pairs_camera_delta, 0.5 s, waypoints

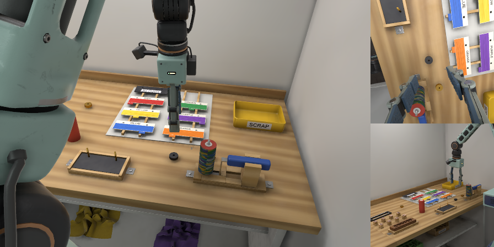R -25 -20 696, 1 76 64, 4 -64 76, 62. Base. Camera 541, 4 -81 -58

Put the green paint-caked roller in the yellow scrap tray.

position x=+34 y=+2 z=-32 rotation rx=+8.9 ry=+43.6 rz=+36.2 | base forward=+0 left=+0 turn_left=+0.0
